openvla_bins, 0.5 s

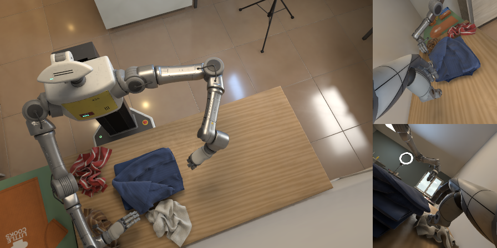R -282 498 1467, 66 -20 73, 51 -59 -62, 38, tips 14 24 134, 25 78 135, 6 79 135, -11 79 131. L 51 185 1426, 0 33 94, 82 -54 19, 30, tips 15 -28 134, 25 -74 135, 6 -74 135, -11 -75 132. Base. Camera 2459, 0 -33 -94

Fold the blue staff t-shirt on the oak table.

145 119 140 131 127 128 96 128 128 128 128 128 128 128 128 128 128 128 128 128 128 128 128 128 128 73 128 128 128 128 128 128 128 128 128 128 128 128 128 128 128
